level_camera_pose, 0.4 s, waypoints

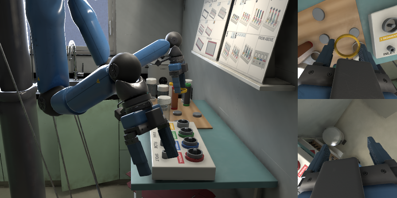R 29 308 546, 36 88 -30, -63 0 -78, 94. L 153 308 1220, 18 98 -4, -43 4 -90, 61. Base. Camera 486, 1 28 96, 100 -2 0
R507577387536588470437500422094 L538577555518598496457504410061 B500500500

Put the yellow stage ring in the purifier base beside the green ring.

L539581524512599496464501407056
